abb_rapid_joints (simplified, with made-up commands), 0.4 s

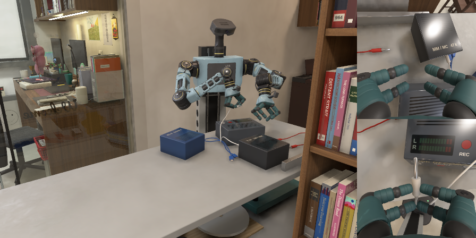R joints 52 20 -54 122 49 -109 155, 414 -6 118, 30 20 -93, 21 -97 -14, 8, tips 19 -12 108, 19 12 107, -19 7 109, -19 -8 109. L joints 77 13 -68 64 -128 71 -31, 688 37 128, 55 -16 -82, 11 -96 26, 26, tips 19 21 109, 19 -21 109, -19 -21 109, -19 22 109. Torso joints 626. Base. Camera 1892 -623 559, -94 17 -30, 19 98 -2
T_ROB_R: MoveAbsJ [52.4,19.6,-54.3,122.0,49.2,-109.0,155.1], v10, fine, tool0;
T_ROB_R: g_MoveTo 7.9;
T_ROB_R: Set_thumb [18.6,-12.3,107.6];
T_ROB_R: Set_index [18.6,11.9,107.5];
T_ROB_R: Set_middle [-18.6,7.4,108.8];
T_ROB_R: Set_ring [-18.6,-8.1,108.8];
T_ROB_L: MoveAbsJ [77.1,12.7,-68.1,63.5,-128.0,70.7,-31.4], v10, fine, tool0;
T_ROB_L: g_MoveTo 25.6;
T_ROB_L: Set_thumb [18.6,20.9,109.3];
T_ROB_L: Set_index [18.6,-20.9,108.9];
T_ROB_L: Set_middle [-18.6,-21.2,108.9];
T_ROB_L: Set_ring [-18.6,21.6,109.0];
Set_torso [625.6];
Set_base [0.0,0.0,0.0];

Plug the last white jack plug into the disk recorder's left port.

T_ROB_R: MoveAbsJ [52.4,19.6,-54.2,122.2,49.3,-109.1,155.2], v20, fine, tool0;
T_ROB_R: g_MoveTo 0.0;
T_ROB_R: Set_thumb [18.6,-8.3,104.7];
T_ROB_R: Set_index [18.6,4.6,102.8];
T_ROB_R: Set_middle [-18.6,-1.5,102.1];
T_ROB_R: Set_ring [-18.6,0.7,102.1];
T_ROB_L: MoveAbsJ [77.1,12.7,-68.1,63.7,-128.0,70.8,-31.3], v50, fine, tool0;
T_ROB_L: g_MoveTo 25.3;
T_ROB_L: Set_thumb [18.6,20.7,109.4];
T_ROB_L: Set_index [18.6,-20.7,108.9];
T_ROB_L: Set_middle [-18.6,-21.8,109.2];
T_ROB_L: Set_ring [-18.6,21.9,109.2];
Set_base [4.7,45.5,-5.3];
